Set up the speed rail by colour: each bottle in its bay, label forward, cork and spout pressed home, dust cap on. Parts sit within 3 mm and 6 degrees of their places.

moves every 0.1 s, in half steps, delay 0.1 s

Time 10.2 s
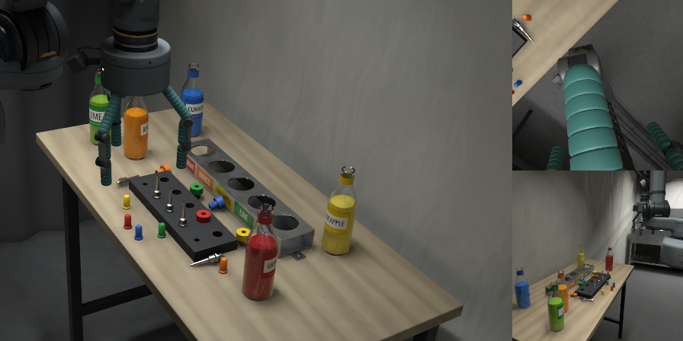C529 R462645503499600500553501415128e424539532

hold
R500496500
R500484500e500484500
R500468500e502466499
R500456500e500456500
R500448500e494456502
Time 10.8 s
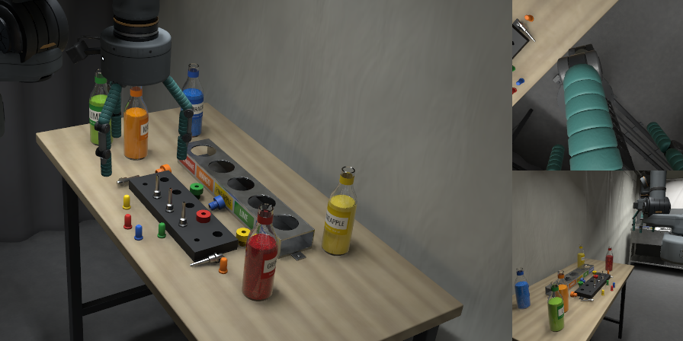C529 R462638503499600500553501415128e423533532

R499450498e496458501
R500458500e500460500
R501462502e502460499
R500462500e502460499
R500460500e502460499
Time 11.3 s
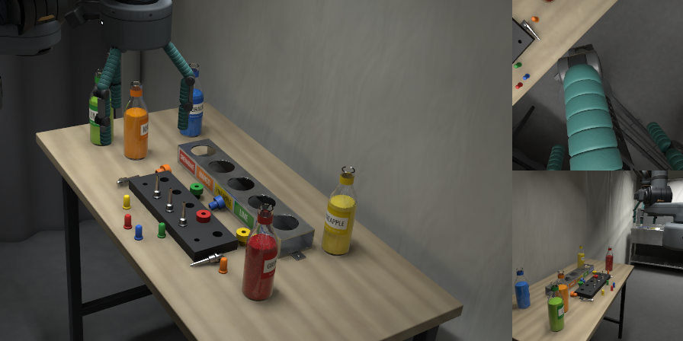C529 R462626502499600500553501415128e423521533

R500460500e500458500
R500466500e503460497
R500480500e507468496
hold
hold
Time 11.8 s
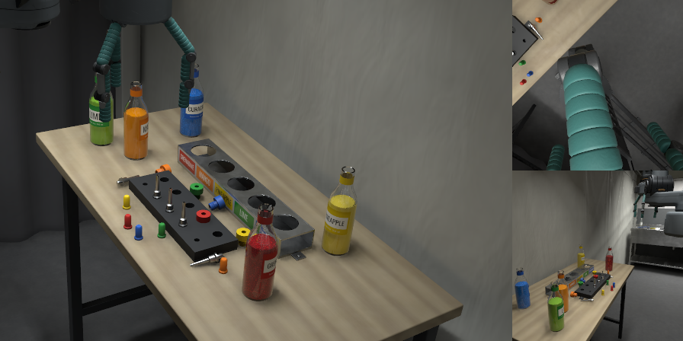C529 R462619502499600500553501415128e424512532

hold
hold
hold
R514508504500496500500
R528520510500492500460
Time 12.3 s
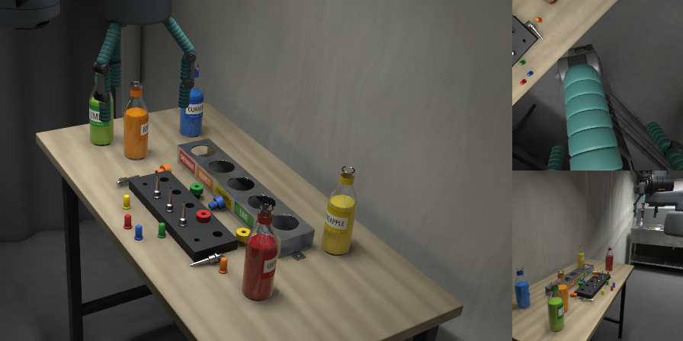C529 R463619503499600500554501416128e425513532

R548532519500484500460
R562540525500478500460
R572546528499474498460
R578550530499472498460
R579550532499472498460
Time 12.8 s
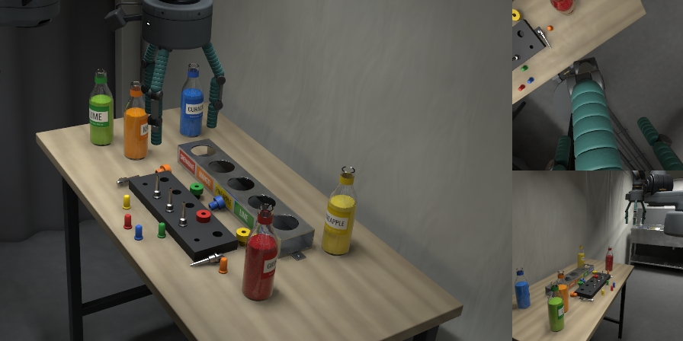C529 R480631509498600500571501429097e441519529

R579550532501472497460
R580552529501470496460
R580552529499470496465
R578552530499472498500
R577554531501472497500
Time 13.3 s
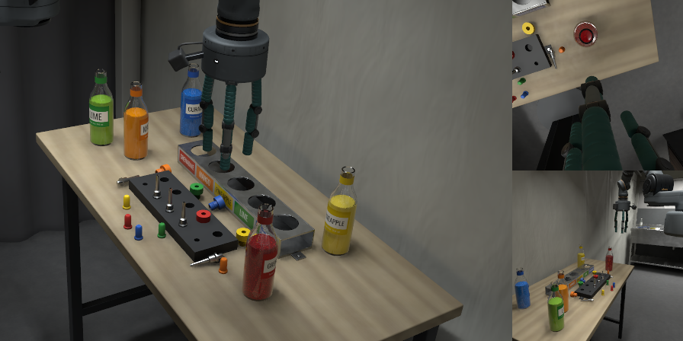C529 R502645518498600500587501451051e461532529

R569554527501474496500
R561554521501476496500
R542544514501482497500
R523534507501488497500
R511516503
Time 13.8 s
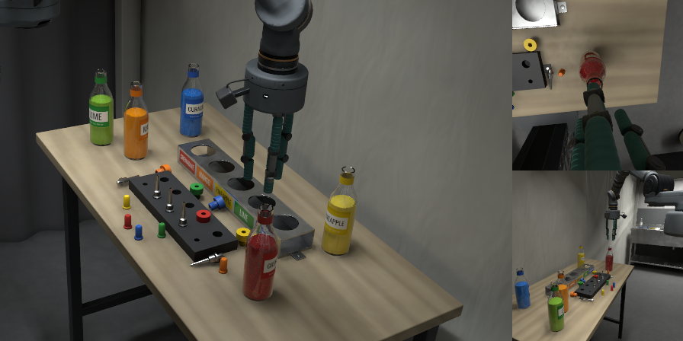C529 R515659523499600500595501469044e473545530

R503504501
hold
hold
R503512503
R504528505500498500500
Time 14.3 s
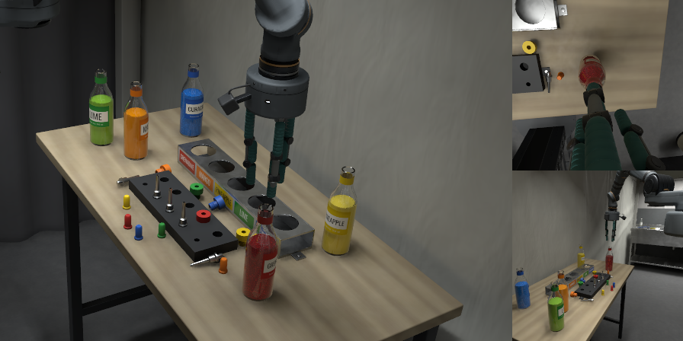C529 R516660524500600500595500469044e474546530

R504540505
R501548502
R500552500
R500550500
R500538500
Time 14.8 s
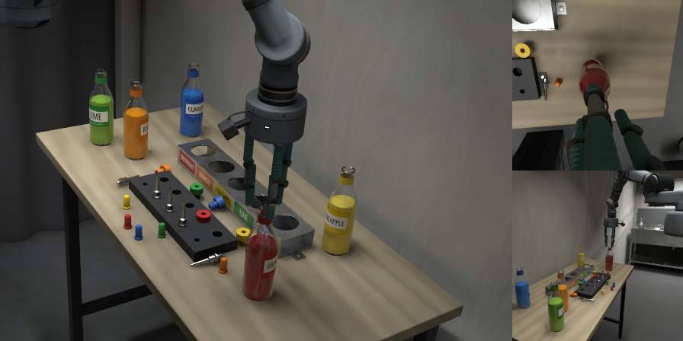C529 R516673524500600500595500470044e478555530

R500528500
R500516500
R500506500
R500502500
R500500500500500500472
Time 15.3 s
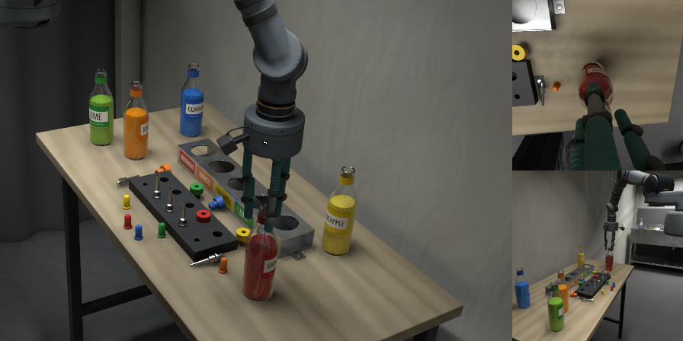C529 R516677524500600500596500470044e480558530

hold
hold
hold
hold
hold
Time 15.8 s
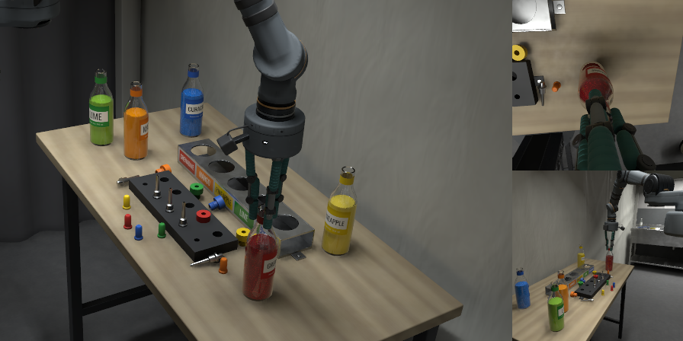C529 R516677524500600500596500470026e479558530

hold
hold
hold
hold
R498484507
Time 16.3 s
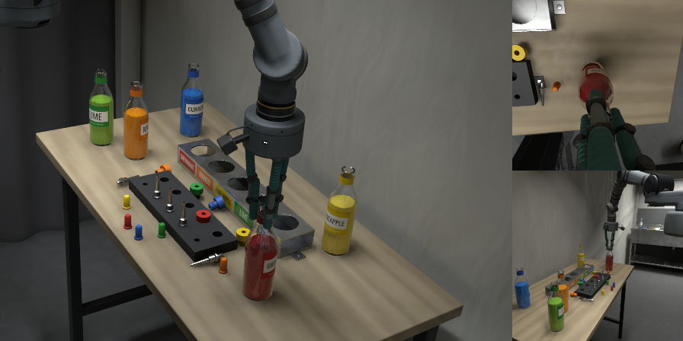C529 R516677524500600500595500470026e479558530

R495468518500502500500
R489456545499510498500
R478454572500522500500
R474456592500536500500
R473464596500546500500
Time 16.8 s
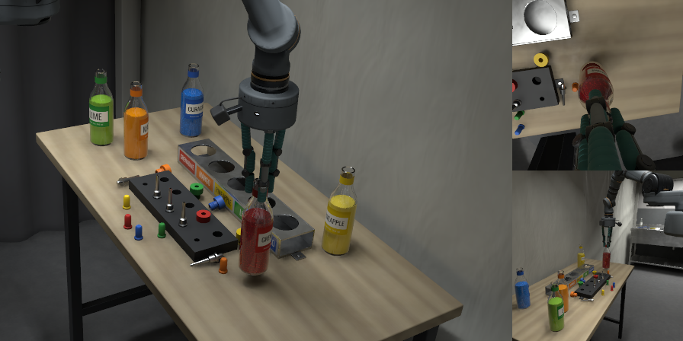C529 R512667539501600500589499455026e474548541

R472470599501556502500
R470472599501566502500
R470476599502568499500
R471478601502568499500
R471480601503568501500
